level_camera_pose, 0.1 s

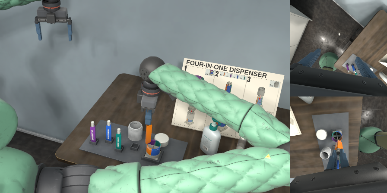R 51 725 902, -1 100 0, -17 0 -99, 11. L -340 567 1220, 0 100 0, 100 0 6, 110. Camera 1661, 3 57 82, 100 -5 0
R513681475499600500483500401011 L415642555500600500600500506110

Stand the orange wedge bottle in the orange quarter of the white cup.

R514681474500600500519500402001
